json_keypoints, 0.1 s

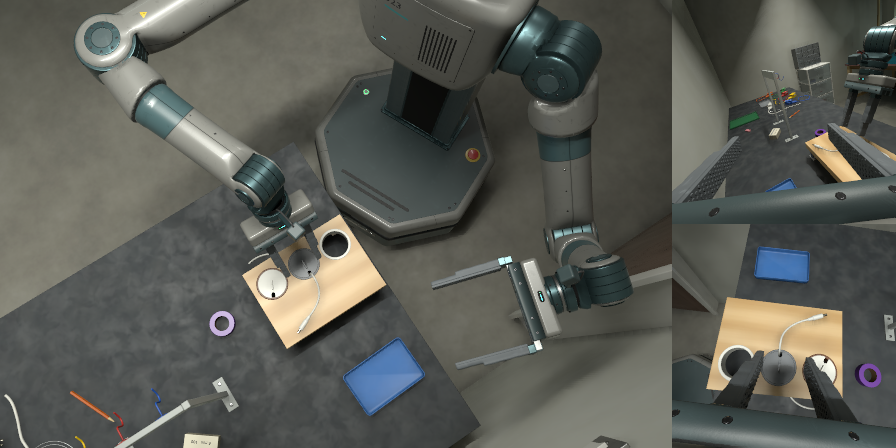R 568 21 145, 19 39 -90, 90 -44 0, 60. L 537 317 310, 73 -65 -22, -68 -72 -11, 128. Base. Camera 693 194 1365, -18 -12 -98, -54 84 -1
{"right": {"points": [545.0, -25.5, 253.0, 532.2, 38.5, 144.7, 603.8, 3.0, 144.7]}, "left": {"points": [450.3, 394.9, 335.9, 487.0, 263.0, 302.1, 588.0, 370.1, 318.1]}, "base": [0.0, 0.0, 0.000]}

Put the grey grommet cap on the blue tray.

{"right": {"points": [542.5, -24.6, 252.2, 527.5, 39.3, 144.1, 600.0, 5.7, 143.7]}, "left": {"points": [450.4, 394.8, 335.8, 487.2, 263.0, 301.8, 588.0, 370.1, 318.1]}, "base": [0.0, 0.0, 0.001]}
